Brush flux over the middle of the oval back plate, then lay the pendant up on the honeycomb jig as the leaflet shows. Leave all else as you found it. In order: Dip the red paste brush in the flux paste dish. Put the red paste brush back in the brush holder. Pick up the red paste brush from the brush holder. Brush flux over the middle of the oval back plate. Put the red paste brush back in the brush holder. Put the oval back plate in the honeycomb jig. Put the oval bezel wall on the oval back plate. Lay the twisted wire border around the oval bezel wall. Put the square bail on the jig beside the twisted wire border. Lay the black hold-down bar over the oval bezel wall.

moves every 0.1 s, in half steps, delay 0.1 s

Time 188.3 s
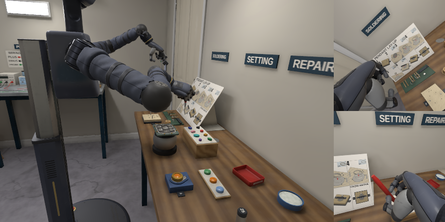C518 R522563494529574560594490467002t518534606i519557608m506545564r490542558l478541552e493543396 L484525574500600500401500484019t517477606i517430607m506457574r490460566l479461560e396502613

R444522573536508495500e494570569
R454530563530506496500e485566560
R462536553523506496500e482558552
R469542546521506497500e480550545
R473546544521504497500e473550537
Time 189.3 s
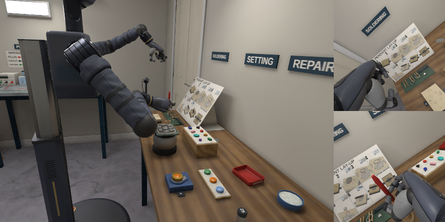C518 R504583521540542581589500455002t518534606i519557608m506545564r490542558l478541552e478573417 L484525575500600500401500484019t517477606i517430607m506457574r490460566l479461560e396502613

hold
hold
hold
R499510498502500496500
R499522498504502495500e477516493
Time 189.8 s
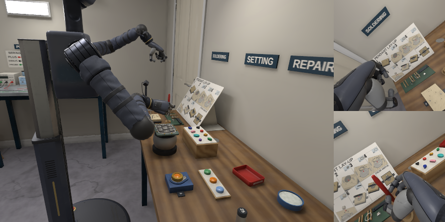C518 R504585521541541582590500455002t518534606i519557608m506545564r490542558l478541552e478574416 L484525575500600500401500484019t517477606i517430607m506457574r490460566l479461560e396502613

R501530497e465526493
R499532498502500499500e463528492
R499536498e464524491
R500538500e472518496
R500536500e473518498
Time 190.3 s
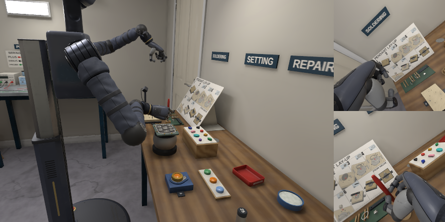C518 R504594521542539582589499455002t518534606i519557608m506545564r490542558l478541552e468580414 L484525575500600500401500484019t517477606i517430607m506457574r490460566l479461560e396502613

R500532500e468518498
R499524498e476512498
R499516498e490506499
R500510500
Rt500503499
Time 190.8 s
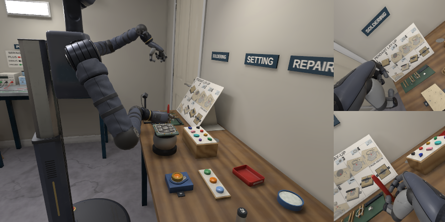C518 R504600521542539582589499455002t518534606i519557608m506545564r490542558l478541552e464583414 L484525575500600500401500484019t517477606i517430607m506457574r490460566l479461560e396502613

Rt500501500i500499500
Rt500499500i500501500
Rt500498500i500502500
Rt500496500i500504500
Rt500495501i499505500
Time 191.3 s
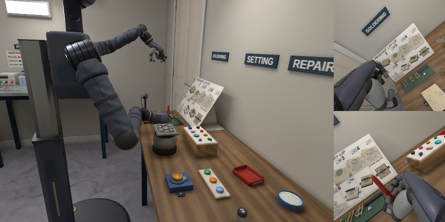C518 R504600521542539582589499455005t518531607i519559608m506545564r490542558l478541552e464583414 L484525575500600500401500484019t517477606i517430607m506457574r490460566l479461560e396502613

Rt499492500i498510500m500499504r500498503l500498502
Rt499495499m500500506r500497504l500499504
Rm500500506r500499506
Rm500500506l500500503
R499498498r500501503
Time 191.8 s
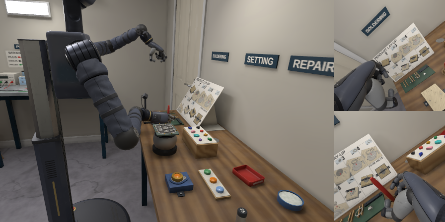C518 R504600521542539582589499455017t517525606i517569608m506544571r490540564l478540557e464583414 L484525575500600500401500484019t517477606i517430607m506457574r490460566l479461560e396502613

R494494490r500500502l500500502
R489490478m500500501r500500502
R487484475
R488476477
R490466480l501499501
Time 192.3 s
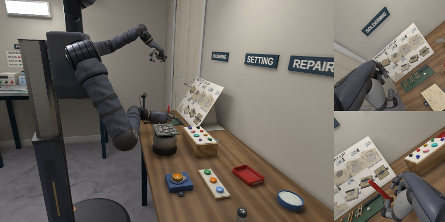C518 R502597517542539582589499455017t517525606i517569608m506544574r490540566l478540559e463582409 L484525575500600500401500484019t517477606i517430607m506457574r490460566l479461560e396502613

R491460485e509490488
R493462488
R497470490
R497484495
hold
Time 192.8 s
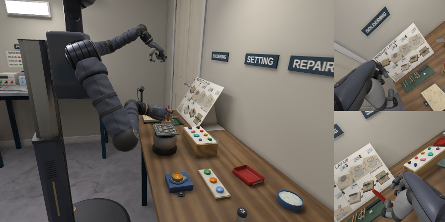C518 R500588513542539582589499455017t517525606i517569608m506544574r490540566l479539559e464580407 L484525575500600500401500484019t517477606i517430607m506457574r490460566l479461560e396502613

hold
hold
R500500500t500500502i500501502m500500501
Rt501495509i500508510m499501512
Rt502481517i502522517m498514535
Rt499470515i502531512m499536546
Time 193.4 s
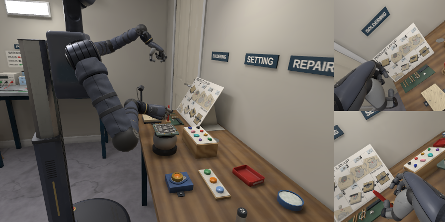C518 R500588513542539582589499455041t519512620i517587624m505550601r490540566l479539559e464581407 L484525575500600500401500484019t517477606i517430607m506457574r490460566l479461560e396502613

Rt498470507i505525504m501557536
Ri506512499m502547515
Rt498493498i505504499m501528501
Ri502501500
hold
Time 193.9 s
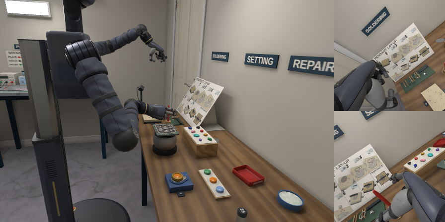C518 R500588513542539582589499455096t516488623i524606624m506606625r490540566l479539559e464581407 L484525575500600500401500484019t517477606i517430607m506457574r490460566l479461560e396502613

hold
hold
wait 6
R501494502493496500500t500508502i500497501m500496500
R504490502484490500500t500518502i500489501m500487500
R506484506475484501500i500489500m500487500
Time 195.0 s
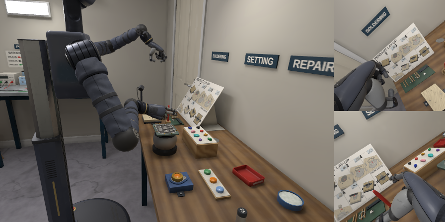C518 R500587513540542581590497457096t515492624i524603625m506604625r490540566l479539559e466579407 L484525575500600500401500484019t517477606i517430607m506457574r490460566l479461560e396502613

R507478508468478501500t500512500i500489500m500487500e549468504
R508476509462474502500t500511500i500489500m500487501e556460508
R507474512459474501500t500513499i500487500m500488500e556458516
R507474512458472500500t500513500i500489500m500488500
R507476512457472502500t500510500i500488500m500488500
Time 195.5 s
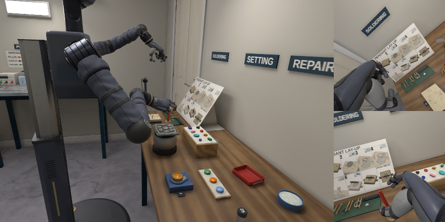C518 R502582516523568569597487481051t515516624i524582625m506582625r490540566l479539559e480569410 L484525575500600500401500484019t517477606i517430607m506457574r490460566l479461560e396502613

R507478512457472502500t500507500i500488500m500489500
R506480515456472501500t500502500i500498500m500498500r500500499
R506482515456472501500i500497500m500497500r499500500
R505482516459472501500t500500499r500500499e543452544
R506484515459474501500t500505499i500495499m500495499r500500498l500500498e539450546
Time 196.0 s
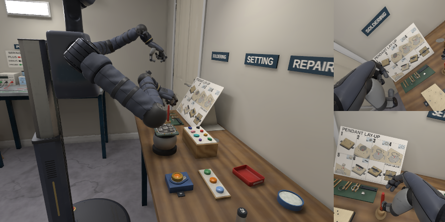C518 R503577518506593536598488516033t515523624i524571626m506570625r490540566l479539559e493557420 L484525575500600500401500484019t517477606i517430607m506457574r490460566l479461560e396502613

R506484515459474501500t500501500i500499500m500499500r501500500l501500500
R504488514462476502500t500504500i500498500m500498500r500500499l500500499
R503490512466478502500t500499500i500500501m500499500r500500501l500500501
R502492508475484501500t500499500m500501500
R500494504484490500500
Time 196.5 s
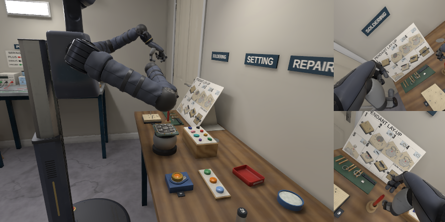C518 R504574521500600504592498539028t515526624i524569626m506568625r490540566l479539559e499547432 L484525575500600500401500484019t517477606i517430607m506457574r490460566l479461560e396502613

R501498502491494501500i500500499
hold
hold
hold
R497516502
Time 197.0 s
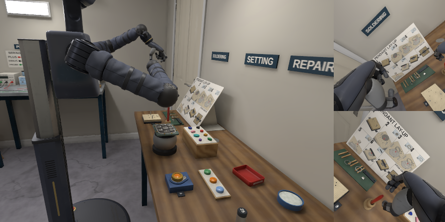C518 R504574521500600500591500542029t515525624i524569625m506569625r490540566l479539559e500546434 L484525575500600500401500484019t517477606i517430607m506457574r490460566l479461560e396502613

R495534503
R497546502
R498548501
R500544500e493514492
R500534500
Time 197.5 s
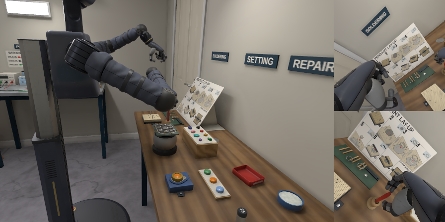C518 R503586521500600500591500542029t515525624i524569625m506569625r490540566l479539559e497551433 L484525575500600500401500484019t517477606i517430607m506457574r490460566l479461560e396502613

R500518500
hold
hold
Rt500503500i500497500m500496500
Ri500496500m500495500
Rt500503500m500495500
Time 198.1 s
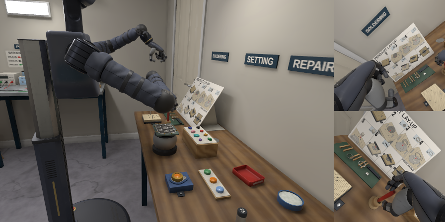C518 R503588522500600500591500542026t515526624i524567625m506567625r490540566l479539559e497552432 L484525575500600500401500484019t517477606i517430607m506457574r490460566l479461560e396502613

Rt500503500i500496500m500495500
Ri500496500m500495500
Rt500503500m500495500
Rt500503500i500496500m500495500
Rt500503500i500496500m500495500
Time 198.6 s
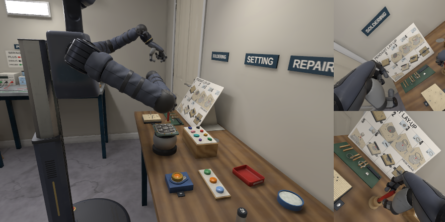C518 R503588521500600500591500542014t515531624i524561625m506559625r490540566l479539559e497552432 L484525575500600500401500484019t517477606i517430607m506457574r490460566l479461560e396502613

Rt500503501m500495500
Rt500503501i500496501m500495500
Rt500499500i500496500m500499499
Ri500495500m500500499
Rt500504499i500498499m500498499
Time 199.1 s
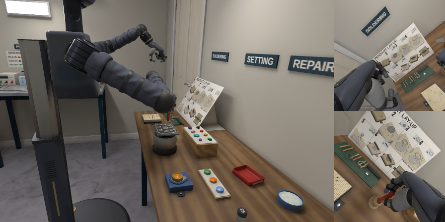C518 R503588521500600500591500542008t515532625i524555626m506555626r490540566l479539559e497552432 L484525575500600500401500484019t517477606i517430607m506457574r490460566l479461560e396502613

Rt500509498i499498499m500496499r500500499l500500499
Rr500500497l501500497
Rm500495498
Rt500508498i500497499r500500497l501500497
Rt500509498m500494497r500500497
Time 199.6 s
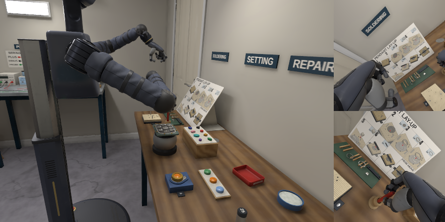C518 R503588521500600500591500542005t516534624i523554625m506554626r490540563l479539556e497552432 L484525575500600500401500484019t517477606i517430607m506457574r490460566l479461560e396502613

Rr500500497l500500498
Rr500500497l500500498
Rt499509497r500500497l500501498
Rm499493497r500501498l500501498
Ri499497499r500501498
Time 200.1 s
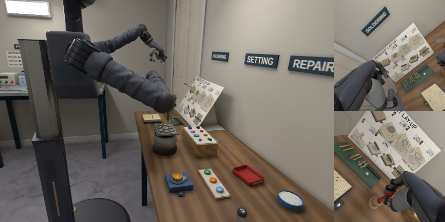C518 R503588521500600500591500542004t516535624i524553625m507554626r490540558l479540553e497552432 L484525575500600500401500484019t517477606i517430607m506457574r490460566l479461560e396502613

R500498500t499510497l500501499
R500480500r499501499l500501499
R500458500
R500442500r500501499l500501499
R504432495502500499500r500501499
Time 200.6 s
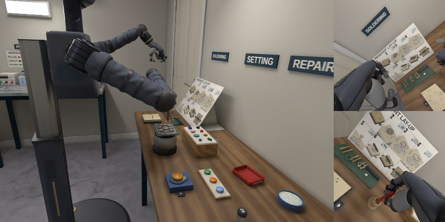C518 R503580521500600500591500542004t516535624i524553625m506554626r490541557l478541551e498549433 L484525575500600500401500484019t517477606i517430607m506457574r490460566l479461560e396502613

R529438478507498503500t499511497r500501499
R557454459511496507500r500502499e511472433
R581470445517492509500i499496498m500492496
R594480435521490511500
R599486432522490513500
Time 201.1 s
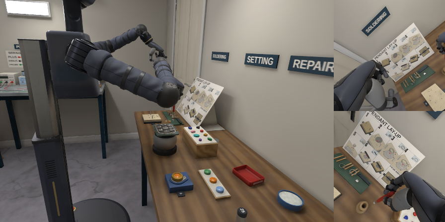C518 R520568511493599512588501547004t516535625i523553624m507554626r490543556l478542551e499543415 L484525575500600500401500484019t517477606i517430607m506457574r490460566l479461560e396502613

R597488433522492513500i499497499m499492496
R597492435521492511500
R597496435522492510500
R597500435522492510500
R593506438521492511500
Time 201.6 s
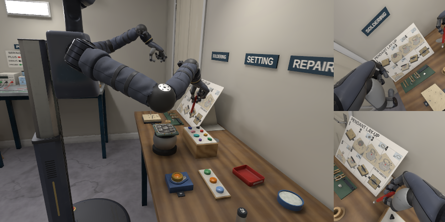C518 R544566495481594529585500553004t516535625i523553625m507554626r490543556l478542551e495541398 L484525575500600500401500484019t517477606i517430607m506457574r490460566l479461560e396502613

R580516447518492510500
R570526458516492507500
R566542458515494505500
R566558454513494506500
R563564453511494507500
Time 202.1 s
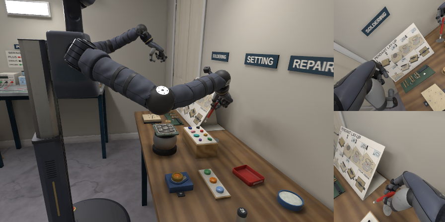C518 R567575480470585543580498560004t516535625i523553625m507554626r490543556l478542551e495544403 L484525575500600500401500484019t517477606i517430607m506457574r490460566l479461560e396502613

R555562460510496506500
R541550471509498504500
R526532482505498501500
R513516490
hold
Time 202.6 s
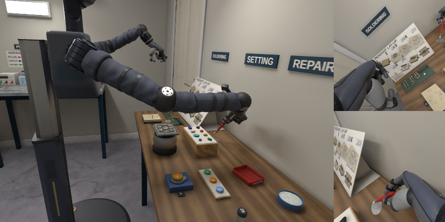C518 R576587474465580548578497562004t516535625i523553625m507554626r490543556l478542551e499544415 L484525575500600500401500484019t517477606i517430607m506457574r490460566l479461560e396502613

hold
hold
R489510504t498511496i500498499m499491495
R475518508
R470522508
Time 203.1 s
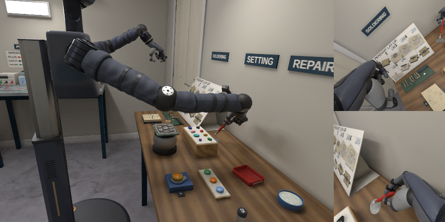C518 R575588474466581548578497562004t516535624i524553625m506554626r490543556l478542551e497546412 L484525575500600500401500484019t517477606i517430607m506457574r490460566l479461560e396502613

R473522505499500498500
R486520497
R504516491
R512514486
R513512487
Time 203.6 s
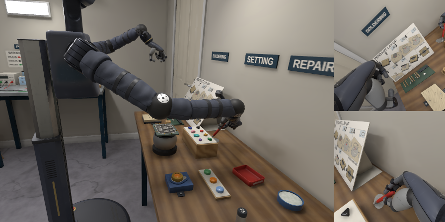C518 R572594473466581547578497562004t516535624i524553624m506554625r490543556l478542551e495549410 L484525575500600500401500484019t517477606i517430607m506457574r490460566l479461560e396502613

R511506498
R510502508
R510500513
R511500514
R511500514
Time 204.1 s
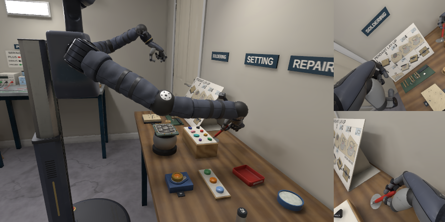C518 R574595474466581547578497562003t516536624i524554624m506554625r490543556l478542551e498547416 L484525575500600500401500484019t517477606i517430607m506457574r490460566l479461560e396502613

R509500511
R503500501
R492500491
R491500485
R491500485
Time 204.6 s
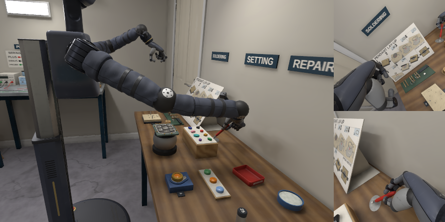C518 R575595474466582547578497562003t516536624i524553624m506554625r490543556l478542551e498547416 L484525575500600500401500484019t517477606i517430607m506457574r490460566l479461560e396502613

R491500485e493504472
R491500489t497510497i499498500e495500475
R499500498
R505500509
R510500513
